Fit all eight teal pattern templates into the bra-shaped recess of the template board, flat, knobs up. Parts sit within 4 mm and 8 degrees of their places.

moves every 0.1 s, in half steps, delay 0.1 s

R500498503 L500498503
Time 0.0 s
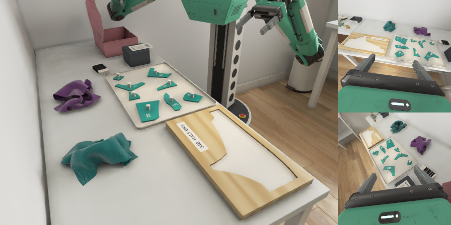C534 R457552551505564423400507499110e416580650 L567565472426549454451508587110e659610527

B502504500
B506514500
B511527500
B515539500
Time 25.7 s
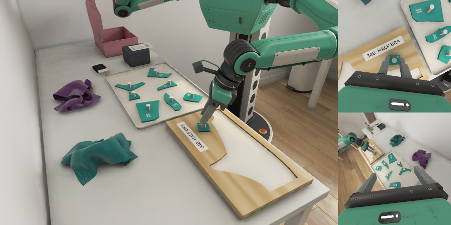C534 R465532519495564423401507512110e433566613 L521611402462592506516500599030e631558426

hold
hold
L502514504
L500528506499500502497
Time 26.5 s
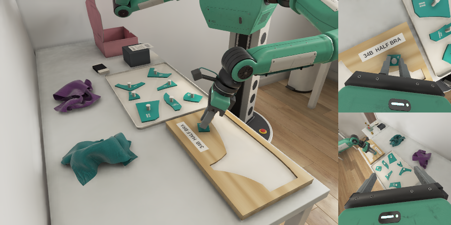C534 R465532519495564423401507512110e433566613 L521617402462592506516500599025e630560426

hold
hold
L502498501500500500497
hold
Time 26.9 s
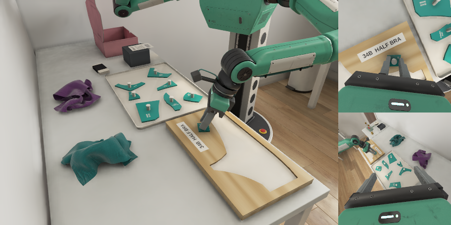C534 R465532519495564423401507512110e433566613 L521617402462592506516500599022e630561426

L502498501500500500497
hold
L502498501500500500497
hold
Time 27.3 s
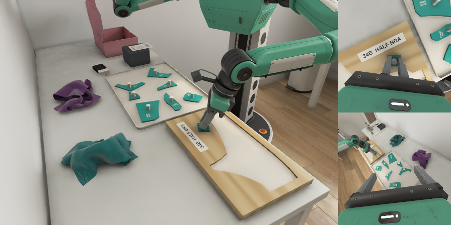C534 R465532519495564423401507512110e433566613 L521617402462593506516500599016e630561426

L502498501500500500497
hold
L502496501500500500497
L502488501
L502478501
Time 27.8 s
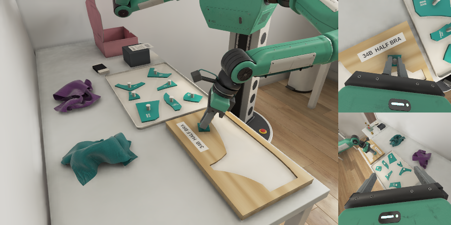C534 R465532519495564423401507512110e433566613 L521616402463593506516500599015e630560426

L502466501
L500458503
L500470503
L502490501
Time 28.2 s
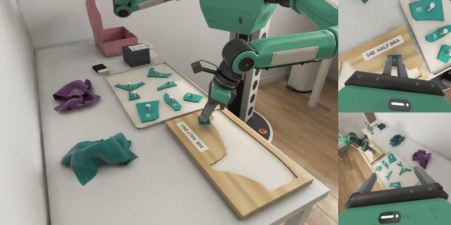C534 R465532519495564423401507512110e433566613 L521610402463592506516500599015e631558426

hold
hold
L502484501500490500500
L503472503500480500500
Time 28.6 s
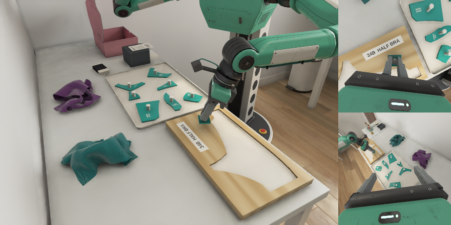C534 R465532519495564423401507512110e433566613 L521608402462593504511500599015e631557426

L505476504499472502500
L506488505499466502500
L506494505500464500500
L506496505500464500500
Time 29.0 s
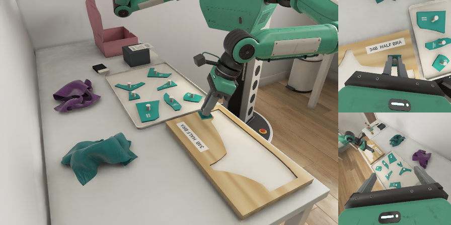C534 R465532519495564423401507512110e433566613 L522606403462592496489500599015e634556426

L506496505500464500500
L507496504500464500500e498492499
L509498505500464500500
L510498506500464500500
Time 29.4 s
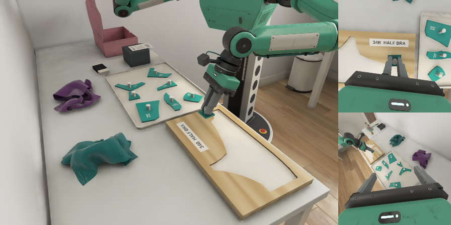C534 R465532519495564423401507512110e433566613 L524605404465592484459500591015e635554426

L510498506500464500500
L510498506500464500500
L510498506498464499500
L512498508498466499500
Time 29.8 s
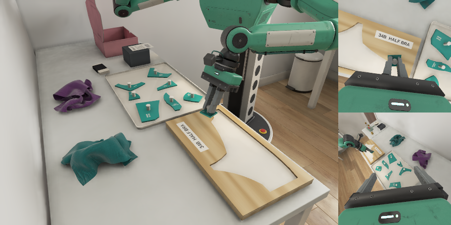C534 R465532519495564423401507512110e433566613 L526605405471592475435500576015e635554426

L513498506500464500500
L515498507500464500500
L513498509500464500500
L513498509500464500500
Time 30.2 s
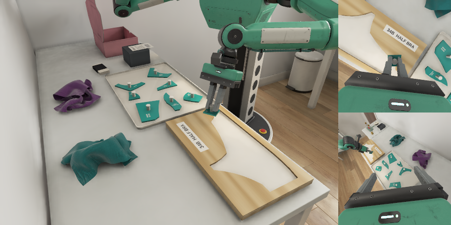C534 R465532519495564423401507512110e433566613 L528605406477592469419500558015e634555426

L513498509500464500500
L513498509500466500500e486498498
L516498509500466500500e486496498
L518498510498464499500
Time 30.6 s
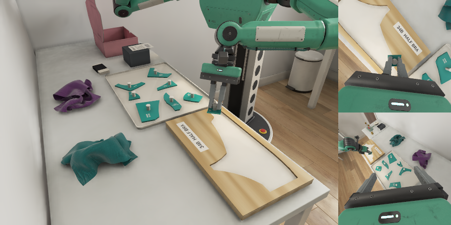C534 R465532519495564423401507512110e433566613 L531605408486592464406499534015e632555426

L518498510498464499500
L516498512500464500500
L516498512500464500500
L519500511500464500500
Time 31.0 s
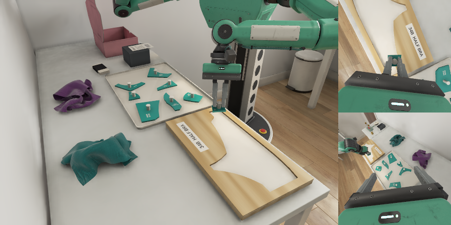C534 R465532519495564423401507512110e433566613 L535605410497592461400500507015e629556426

L519500511500466500500
L519502511500468500500
L516506512501470498500
L515510510501474498500
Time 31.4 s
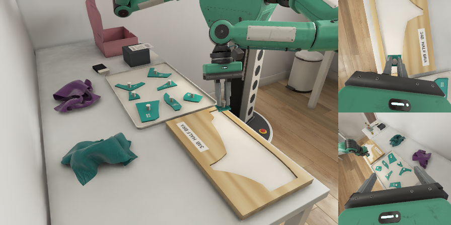C534 R465532519495564423401507512110e433566613 L538606412507592462402500482015e627558426

L509518508498482499500
L506524505498490499500
L503518503500496500500
hold
